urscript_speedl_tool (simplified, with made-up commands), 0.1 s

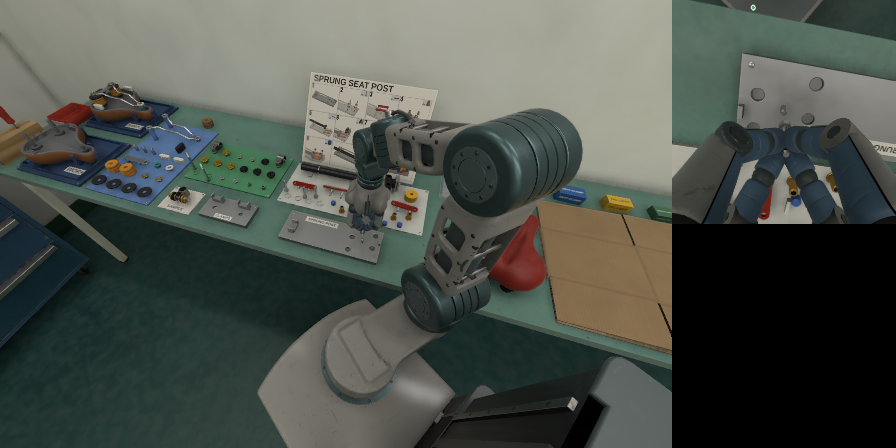R 78 592 459, 0 100 0, -60 0 80, 2, tips 0 -9 158, 11 0 157, 0 12 158, -10 0 157. Camera 1465, 0 79 61, 100 0 0

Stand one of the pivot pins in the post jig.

speedl(in_tool([-0.005, -0.114, 0.083, 0.00, 0.00, 0.00]), a=5)
rq_move(255)
set_thumb([0.000, 0.026, -0.004])
set_index([-0.020, 0.000, -0.010])
set_middle([0.000, -0.010, -0.010])
set_ring([0.020, 0.000, -0.011])
